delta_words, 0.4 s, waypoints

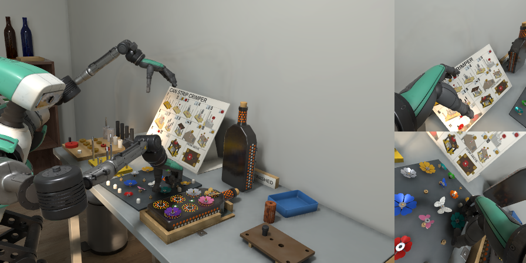R -83 532 1041, 1 100 0, 55 0 83, 30, tips 16 16 107, 16 78 108, 6 43 74, -10 40 66, -21 39 59. L -139 259 1438, 28 93 -23, -92 19 -34, 96, tips 15 12 123, 21 -106 124, 4 -106 125, -13 -107 122, -28 -104 102. Base. Camera 555, 1 30 95, 100 -4 0

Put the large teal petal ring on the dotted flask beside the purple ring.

R down 10 close 1t499500500i500499500m500500499r500500500l500500500 L right 0 tipaway 0 B500500500
